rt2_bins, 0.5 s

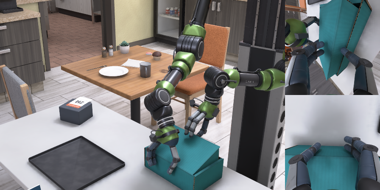R 699 -17 68, 28 0 -96, -1 -100 0, 60, tips 0 -39 145, 12 37 146, -12 38 147. L 536 8 130, 72 -9 -69, -69 2 -72, 42, tips 0 30 145, 12 -29 147, -12 -29 146. Base. Camera 1567 643 825, -69 -60 -40, -65 76 -1

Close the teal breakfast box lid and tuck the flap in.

0 133 117 164 108 114 152 191 128 141 128 128 115 128 128 115 128 117 126 93 128 129 128 169 128 129 128 128 128 128 128 128 128 128 128 128
